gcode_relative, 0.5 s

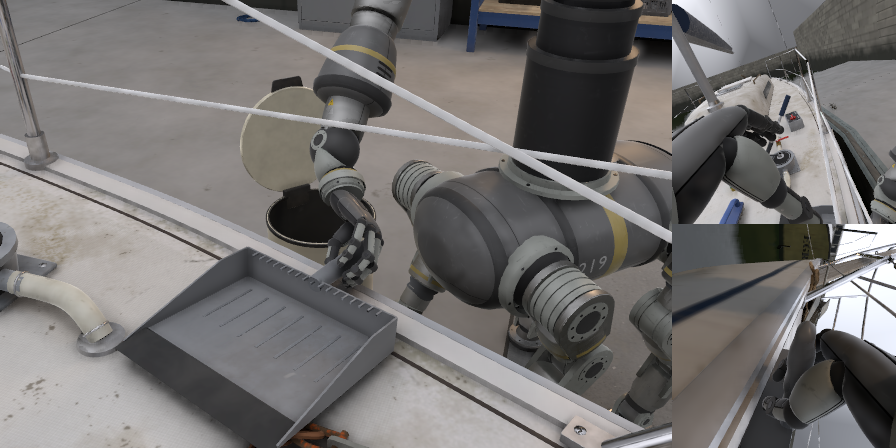R 496 107 27, 69 44 -58, -49 87 7, 18, tips 14 23 104, 18 52 105, 4 54 104, -10 59 101, -26 52 92. L 485 244 482, -6 -54 -84, -71 61 -35, 81, tips 13 10 103, 18 -89 104, 3 -89 105, -11 -90 102, -24 -88 86. Camera 796 717 527, -37 -77 -52, -90 43 0

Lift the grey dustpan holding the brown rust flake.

T1 G91 G1 X1.4 Y-1.2 Z2.1 A-0.4 B-0.2 C-2.9 S35.5
T1 M100 (thumb) -0.4 -1.6 1.2
T1 M100 (index) -1.2 3.1 1.0
T1 M100 (middle) 0.3 4.5 0.6
T1 M100 (ring) 0.0 0.4 0.8
T1 M100 (little) 0.7 6.7 0.2
